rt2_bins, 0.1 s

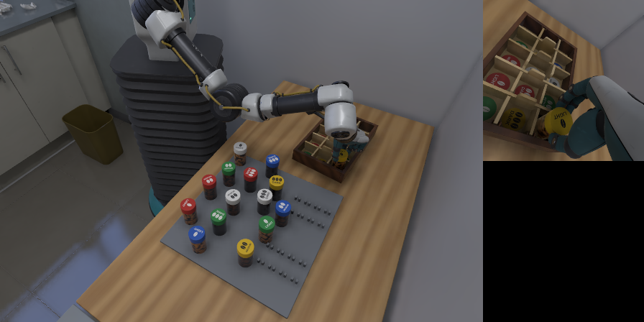R 593 -355 87, 0 0 -100, 65 76 0, 35, tips 15 21 124, 24 71 126, 6 71 125, -10 42 56, -22 42 51. Base. Camera 363 -1053 757, -8 69 -72, 99 11 0

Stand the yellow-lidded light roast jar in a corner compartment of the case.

0 128 128 128 128 128 128 203 128 128 128 128 128 128 128 128 128 128 128 128 128 128 128 128 128 128
